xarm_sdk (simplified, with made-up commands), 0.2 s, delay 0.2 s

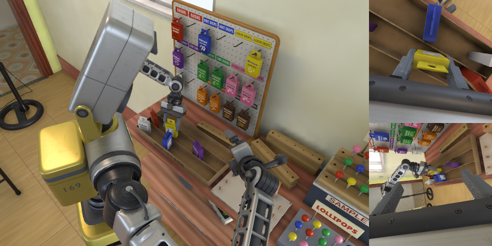R 405 -126 355, 23 85 -47, 26 -52 -81, 110. L 339 299 87, -25 -21 -94, -65 76 0, 54. Base. Camera 62 -569 1002, 26 66 -70, 92 -38 -1
right.set_servo_cartesian([404.9, -125.6, 355.3, -120.0, -19.9, -3.9])
right.set_gripper_position(850)
left.set_servo_cartesian([338.7, 298.7, 86.7, -179.9, -19.1, -139.3])
left.set_gripper_position(421)
base.move(0.0, 0.0, 0.0)

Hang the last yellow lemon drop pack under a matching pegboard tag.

right.set_servo_cartesian([404.7, -125.8, 355.4, -120.0, -19.9, -3.9])
left.set_servo_cartesian([367.4, 286.5, 186.2, -179.8, -18.9, -113.6])
left.set_gripper_position(393)
base.move(-0.2, 0.0, 0.0)
